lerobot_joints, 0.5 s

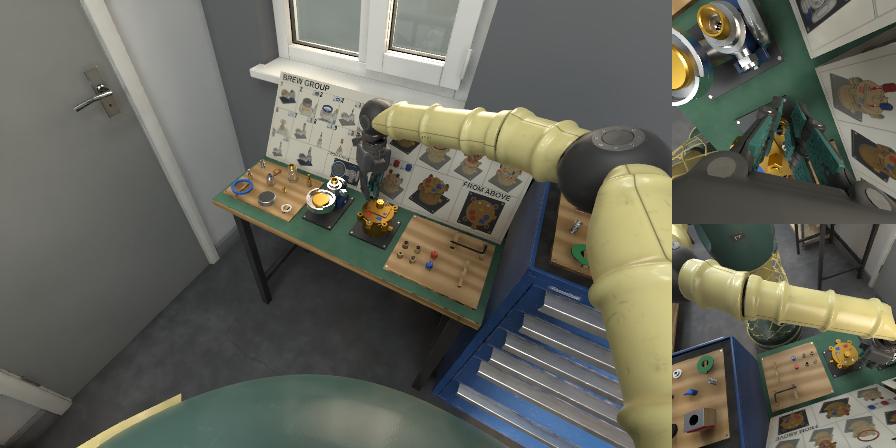R joints 95 -7 68 63 106 72 22, 799 280 840, 0 0 -100, 70 -72 0, 15. Torso joints 626. Camera 120 37 1473, 60 31 -74, 46 -89 0
{"j1.pos": 95.5, "j2.pos": -6.7, "j3.pos": 67.6, "j4.pos": 63.1, "j5.pos": 105.9, "j6.pos": 72.3, "j7.pos": 22.0, "grip.pos": 13, "t1.pos": 625.8}

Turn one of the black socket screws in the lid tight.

{"j1.pos": 94.7, "j2.pos": -6.8, "j3.pos": 68.8, "j4.pos": 63.4, "j5.pos": 104.3, "j6.pos": 73.0, "j7.pos": 3.9, "grip.pos": 0, "t1.pos": 625.8}
